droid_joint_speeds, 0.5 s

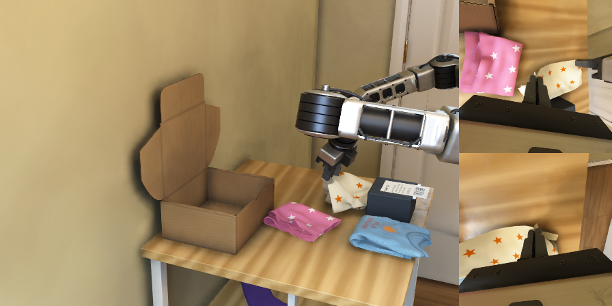R joints 93 20 -109 75 -85 68 30, 536 -88 51, 9 4 -99, 42 -91 0, 2. L joints 103 41 -112 119 68 -55 88, 455 89 115, 41 -26 -88, -3 -96 27, 2. Torso joints 359. Base. Camera -257 1237 652, 64 -69 -34, -74 -68 0

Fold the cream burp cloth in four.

[0.03, 0.05, 0.01, 0.08, -0.02, -0.03, 0.00, 1.00, 0.00, 0.00, 0.00, 0.00, 0.00, 0.00, 0.00, 0.81, 0.000, 0.000, 0.000, 0.000]
